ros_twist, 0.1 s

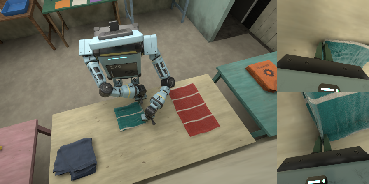R 294 118 817, 10 -15 -98, 18 -97 16, 7. L 485 160 817, 3 -16 -99, 17 -97 16, 6. Base. Camera 864 96 2000, -50 2 -86, 10 99 -4

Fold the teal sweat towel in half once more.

right_twist: {linear: {x: -0.007, y: 0.000, z: 0.005}, angular: {x: 0.00, y: 0.00, z: 0.00}}
right_gripper: {position: 0.006}
left_twist: {linear: {x: 0.001, y: 0.001, z: -0.008}, angular: {x: 0.00, y: 0.00, z: 0.00}}
left_gripper: {position: 0.006}
cmd_vel: {linear: {x: 0.000, y: 0.000}, angular: {z: 0.00}}
